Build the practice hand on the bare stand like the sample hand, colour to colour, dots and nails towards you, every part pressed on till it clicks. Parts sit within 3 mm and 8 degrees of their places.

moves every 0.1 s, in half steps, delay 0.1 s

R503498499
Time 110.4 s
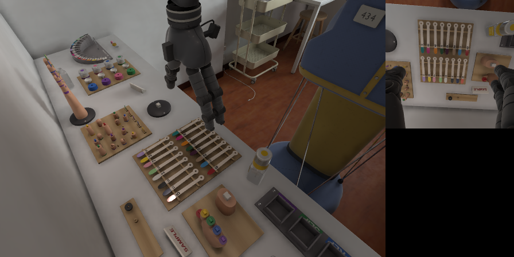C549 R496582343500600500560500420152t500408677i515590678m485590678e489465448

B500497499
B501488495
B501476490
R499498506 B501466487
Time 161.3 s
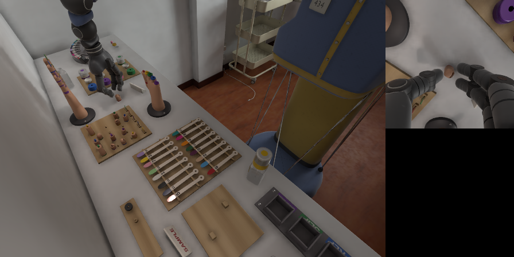C549 R408635426502600502528497596022t500477677i515522678m485522678e461507509

R503506502500522500500
R503514502500528500500
R502522501500520500500
R503524499500510500500
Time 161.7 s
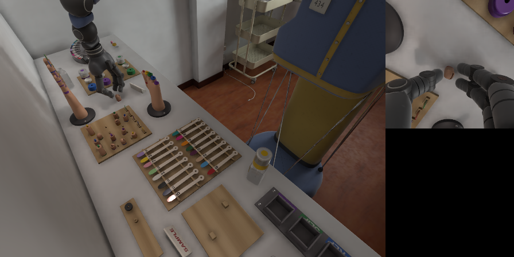C549 R408637426502600502540497591022t500477677i515522678m485522678e461509509

R503518499
R503508499
R503502499
hold
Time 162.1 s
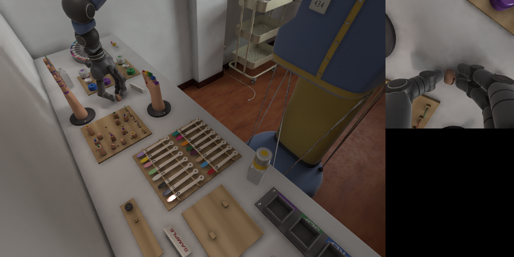C549 R408641426503600502544497590022t500477677i515522678m485522678e460512509

Rt500504500i500496500m500496500
Rt500505500i500495500m500495500
Rt500505500i500495500m500495500
Rt500505500i500495500m500495500
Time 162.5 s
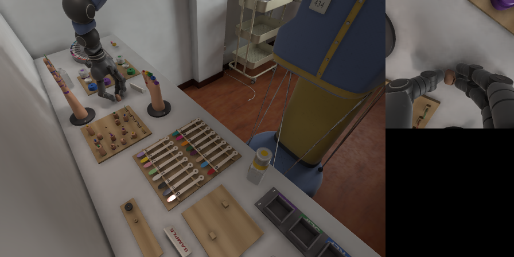C549 R408642426502600502544497590016t500480677i515519678m485519678e460512509

Rt500499500i500495500m500500499
Rt500499500i500495500
Ri500495500
Ri500494500
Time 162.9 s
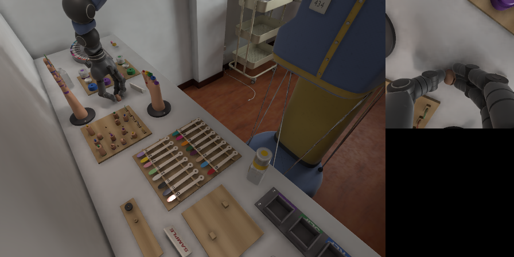C549 R408641426502600502544497590013t500481677i515513678m485518678e460512509

Rt500502499i500499499
Rt500514494i500492495m500491497
Rt500526488i500483491m500481493
Rt500532483i500478488m500473488
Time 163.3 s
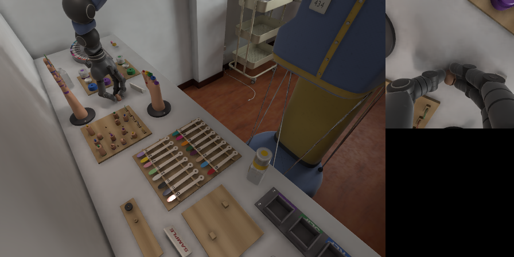C549 R408642426502600502544497590007t500483676i515508677m485519678e460512509

Rt500527485i500484492m500470487
Ri500486493m500468485
R503494499m500467485
R503484499
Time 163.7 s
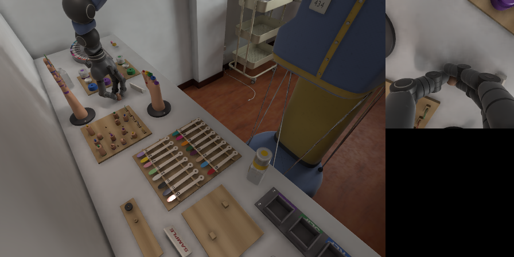C549 R408642426502600502544497590000t500489674i515498672m485520678e460512509

R503472499t500526486
R503456499
R507440500e505472499
R515418497503500499500
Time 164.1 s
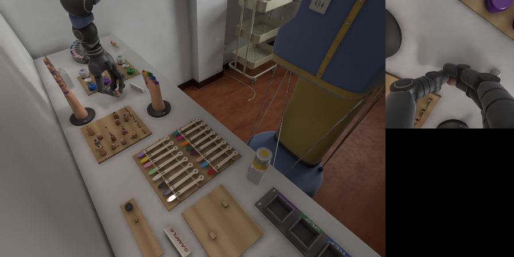C549 R408635426502600502544498590000t500488674i515497673m485520678e461510510

R524404495504498498500
R536400493502498497500
R548406493503498495500m500466484
R561412491505498496500e513460501
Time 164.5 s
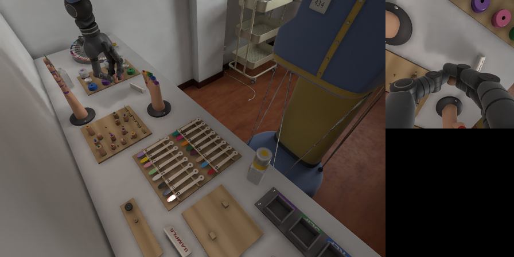C549 R414615425503600503543496590000t500488674i515497673m485520678e464500512

R574420488506496494500e515454497
R585434485506496494500e519440490
R592450484505496491500e519444488
R592472484505496491500e516450484
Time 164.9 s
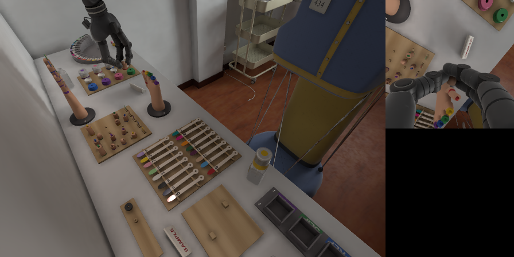C549 R430600423506600506541492591000t500488674i515497673m485520678e468489513

R584494486505496491500e511462481
R558510492t500525487
R531518495503498495500
R513514498
